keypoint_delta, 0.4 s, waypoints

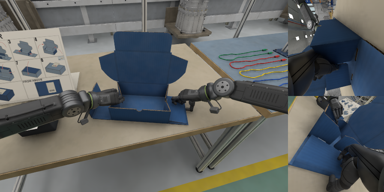R 163 469 399, -18 98 8, -89 -20 41, 27, tips 12 11 90, 13 65 90, 5 37 63, -8 34 56, -18 33 50. L -117 432 422, 17 59 79, -98 16 9, 0, tips 14 -51 101, 13 -60 105, 5 -39 55, -9 -36 47, -18 -35 42. Base. Head 0 45. Camera 472, 0 70 71, 100 0 0

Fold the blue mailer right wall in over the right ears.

R515497492462497516459477517t501499500i499507503m500500500r500500500l500500500 L497511500501494504501494504t500490494i502515496m500501499r500500500l501501501 B500500500
